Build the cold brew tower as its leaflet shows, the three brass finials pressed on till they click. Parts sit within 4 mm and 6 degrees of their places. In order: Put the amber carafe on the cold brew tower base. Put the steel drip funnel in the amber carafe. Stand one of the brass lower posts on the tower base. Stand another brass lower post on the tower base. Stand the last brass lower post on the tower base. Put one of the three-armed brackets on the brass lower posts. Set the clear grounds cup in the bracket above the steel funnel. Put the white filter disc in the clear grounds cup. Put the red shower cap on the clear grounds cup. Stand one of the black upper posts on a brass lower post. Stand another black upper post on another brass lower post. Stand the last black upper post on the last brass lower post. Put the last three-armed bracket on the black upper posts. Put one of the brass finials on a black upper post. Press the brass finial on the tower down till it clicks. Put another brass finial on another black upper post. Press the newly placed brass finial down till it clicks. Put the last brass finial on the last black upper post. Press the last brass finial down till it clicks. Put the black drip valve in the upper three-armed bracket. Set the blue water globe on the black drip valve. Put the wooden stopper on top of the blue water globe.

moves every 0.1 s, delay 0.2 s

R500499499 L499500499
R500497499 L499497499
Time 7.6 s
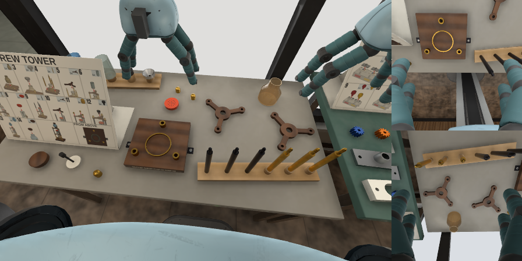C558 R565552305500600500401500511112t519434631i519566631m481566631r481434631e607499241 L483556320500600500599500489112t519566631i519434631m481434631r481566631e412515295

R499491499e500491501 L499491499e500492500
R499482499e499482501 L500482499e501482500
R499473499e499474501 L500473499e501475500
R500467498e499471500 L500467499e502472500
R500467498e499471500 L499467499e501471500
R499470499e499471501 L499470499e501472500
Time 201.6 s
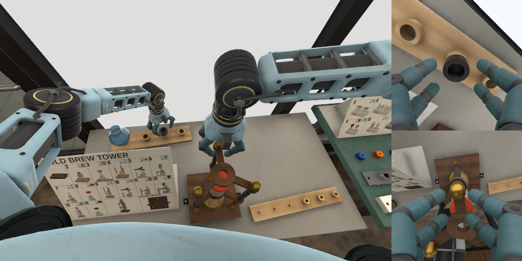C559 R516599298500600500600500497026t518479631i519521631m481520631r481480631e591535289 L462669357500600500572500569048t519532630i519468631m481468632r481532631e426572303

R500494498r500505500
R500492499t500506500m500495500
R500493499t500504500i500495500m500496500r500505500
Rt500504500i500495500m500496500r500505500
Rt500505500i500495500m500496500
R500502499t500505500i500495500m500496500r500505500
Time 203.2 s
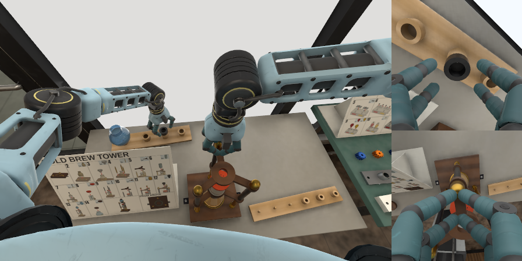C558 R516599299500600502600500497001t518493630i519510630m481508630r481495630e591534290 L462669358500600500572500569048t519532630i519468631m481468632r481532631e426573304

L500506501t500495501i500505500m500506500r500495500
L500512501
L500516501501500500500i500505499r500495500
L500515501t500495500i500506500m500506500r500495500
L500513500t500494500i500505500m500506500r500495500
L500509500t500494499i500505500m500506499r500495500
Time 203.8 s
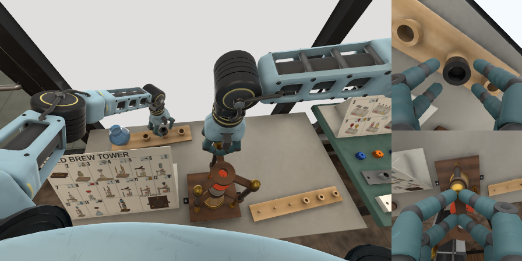C558 R516599299500600502600500497001t518493630i519510630m481508630r481495630e591534290 L462672358500600500572500569040t519528631i519472631m481473632r481528631e428575304

L500505500500500500500t500494500i500505500m500506500r500495500
Lt500495500i500505500m500506500r500495500
Lt500495500i500505500m500505500r500495500
Lt500497500i500505500m500501500r500495500
Lt500501500i500505500r500499500
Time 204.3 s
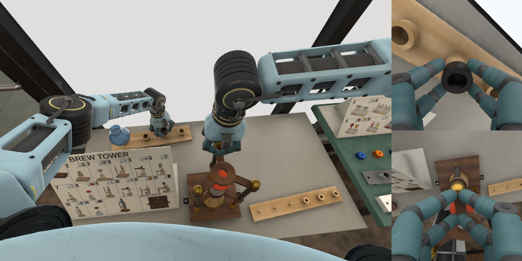C558 R516599299500600502600500497001t518493630i519510630m481508630r481495630e591534290 L462675358500600500572499569024t519519631i519479631m481481631r481521631e430577303

Lt500498500i500502500m500503499r500498500
Lt500494498i500507498m500511497r500492498
Lt500489496i500512495m500516494r500486495
L501501501t500488495i500516493m500518493r500483493
L501501501
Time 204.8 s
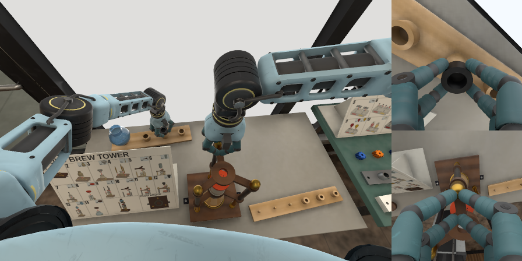C558 R516599299500600502600500497001t518493630i519510630m481508630r481495630e591534290 L462675358500600500572499569019t519518631i519482632m481482631r481519631e430577303

L501501501
Lm500517493
hold
hold
R501505499r500505498 L500493500
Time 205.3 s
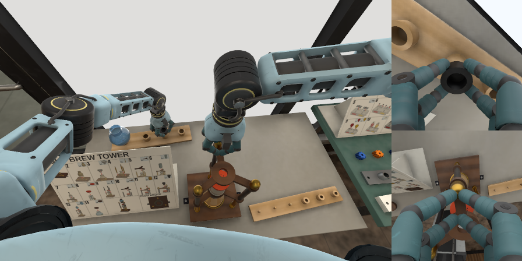C558 R516599299500600502600500497001t518493630i519510630m481508630r481495630e591534290 L462675358500600500572500569016t519516630i519484631m481483631r481517631e431577303

R501497499t500501500i500496499m500500499r500499499 L500484501
R501484499t500491501i500506501m500509501r500490501 L500470501
R502472500t500485501i500513501m500515501r500483501 L501458499
R507468508t500485501i500514501m500514501r500484501 L504447491e471465504
R514474517 L509441480e470462502
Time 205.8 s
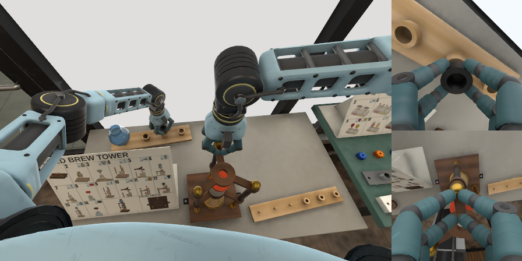C559 R516597299500600500600500497006t518489631i519511631m481511630r481490630e591533288 L462670358500600500572500569016t519516630i519484631m481483631r481517631e428574303

R522489530500500500500t500497500 L515439471e472463500
R528502540 L519440465e475465498
R533512547 L521441461
R534515549 L522443459
R533515546 L523444457
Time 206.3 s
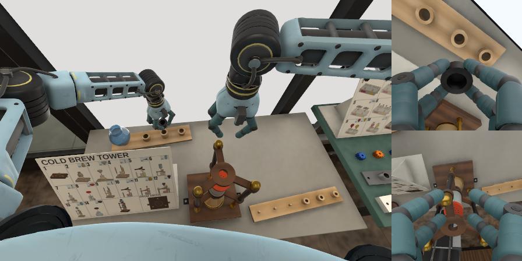C558 R523591309500600500600500497030t518477631i519523631m481523631r481477631e595532286 L467647350500600502572499569016t519516630i519484631m481483631r481517631e415560304

R529513541 L523444456
R524511532 L524445456
R518508524 L526446455
R511505514 L528448455
L530450454
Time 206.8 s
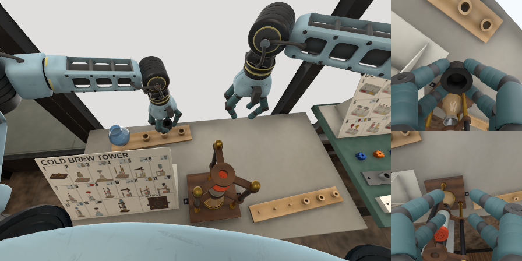C559 R534596326500600499600500497030t518477631i519523631m481523631r481477631e598536284 L476625333501600502572498569016t519516630i519484631m481483631r481517631e409549301

L532452453t499491497e517477507
R501500500 L534454452
L537457451
L539460451
L542463451
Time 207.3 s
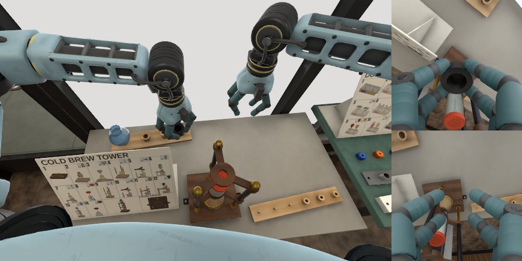C559 R536597329500600500600500497030t518477631i519523631m481523631r481477631e598537285 L488605315500600501572499569016t519516630i519484631m481483631r481517631e412540303

L544466451
L546470450
L546474451
L542483454
L537493460
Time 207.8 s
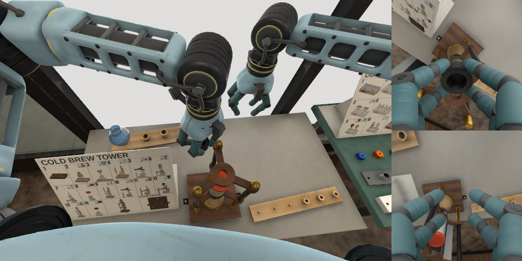C559 R536597329500600500600500497030t518477631i519523631m481523631r481477631e598537285 L506591296500600501572499569016t519516630i519484631m481483631r481517631e428532307

L526506471
L515515482
L506515491
hold
hold
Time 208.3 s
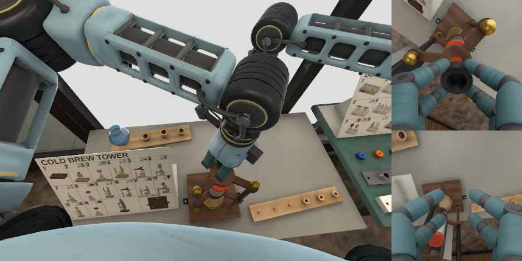C558 R536597329500600500600500497030t518477631i519523631m481523631r481477631e598537285 L517591284500600500572500569016t519516630i519484631m481483631r481517631e445530308

hold
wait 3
L499499498
R498500499 L498499498
hold
R498499499
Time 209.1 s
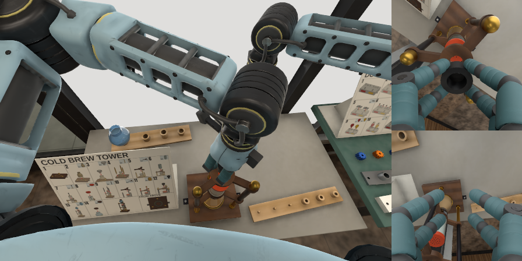C558 R536597329500600500600500497030t518477631i519523631m481523631r481477631e598537285 L518593283500600500572500569016t519516630i519484631m481483631r481517631e446531308

hold
R499499499
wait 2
L500502499
L500505499
L500507499499500500500
L500509499
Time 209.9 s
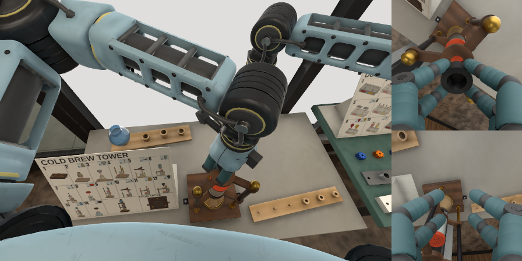C558 R536597329500600500600500497030t518477631i519523631m481523631r481477631e598537285 L518593283500600500572500569016t519516630i519484631m481483631r481517631e446531308

L499513499
L499516499
L499518499
L499518499
L499516498
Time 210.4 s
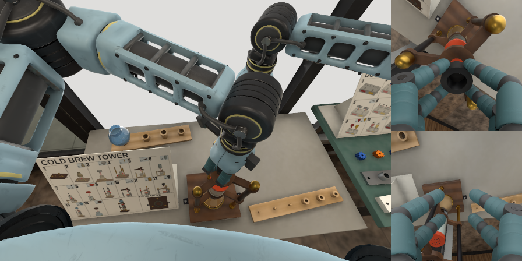C558 R536597329500600500600500497030t518477631i519523631m481523631r481477631e598537285 L518597283500600499572501569016t519516630i519484631m481483631r481517631e446533309

L499514498
L499509498
L499505499
hold
hold
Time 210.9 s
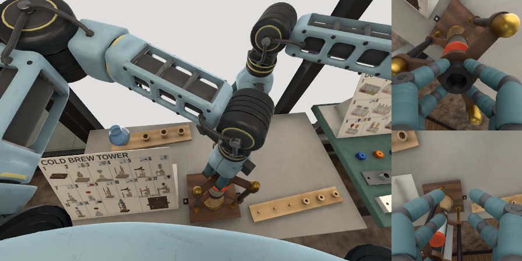C558 R536597329500600500600500497030t518477631i519523631m481523631r481477631e598537285 L518604283500600499572501569016t519516630i519484631m481483631r481517631e447536309

Lt500493498i501511496m501513496r501489496
L499500499t500498500i500504499m500504499r500496499
L499499499t500501500i500499500m500499500r500501500
L499497499t500503500i500497500m500497500r500503500
L500491499t500505500i500495500m500495500r500505500
L500483499t500518500i500482500m500482500r500517500e498488498
L496472500t500521500i500478500m500478499r500521500e494484497
L489467503t500515500i500484500m500484500r500515500
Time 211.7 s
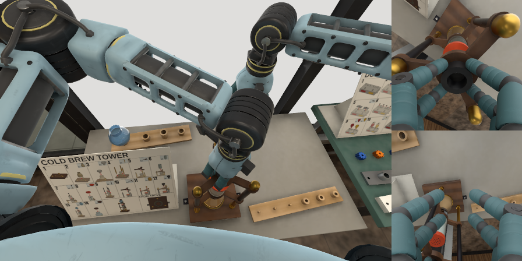C558 R536597329500600500600500497030t518477631i519523631m481523631r481477631e598537285 L518603283500600499572501569022t519519631i519481631m481480631r481520631e447536309

L473473509i500493500m500493500r500507500
L458485516m500499500
L445500522
L438510525
L435517527
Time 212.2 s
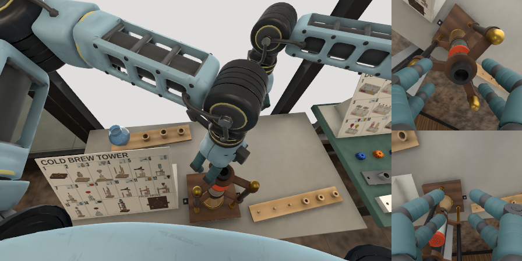C558 R536597329500600500600500497030t518477631i519523631m481523631r481477631e598537285 L511593286501600499572500569060t519538631i519462631m481462631r481538631e438530308

L436521529
L438523531
L439525532
L440526534
L440527535
